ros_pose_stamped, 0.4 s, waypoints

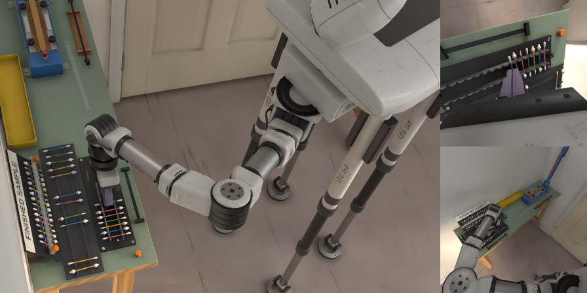R 703 -145 841, 12 32 -94, 33 88 34, 1. Camera 1195 551 2441, -44 -34 -83, -77 62 15
pose: {position: {x: 0.7029, y: -0.1451, z: 0.8414}, orientation: {x: 0.178, y: 0.969, z: 0.170, w: 0.032}}
gripper: {position: 0.0012}

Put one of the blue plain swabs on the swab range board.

pose: {position: {x: 0.7031, y: -0.1450, z: 0.8254}, orientation: {x: 0.178, y: 0.969, z: 0.170, w: 0.032}}
gripper: {position: 0.0005}
